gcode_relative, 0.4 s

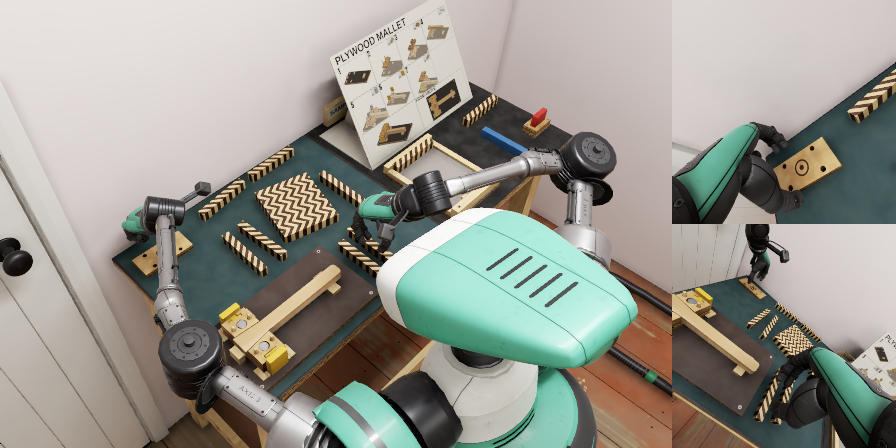R 420 -105 153, 0 0 -100, 98 20 0, 26, tips 15 26 125, 24 67 125, 6 67 125, -10 40 66, -22 39 60. L 764 212 59, 2 2 -100, -99 -13 -3, 65, tips 15 -7 124, 24 -87 125, 6 -87 125, -10 -40 66, -22 -39 60. Base. Camera -173 442 1116, 53 -40 -75, -61 -79 0

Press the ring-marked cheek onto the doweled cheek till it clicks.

T1 G91 G1 X0.3 Y-0.2 Z-0.3 A0.0 B0.0 C0.0 S25.5
T2 G91 G1 X6.6 Y-5.8 Z-34.9 A0.3 B0.0 C-1.0 S64.4
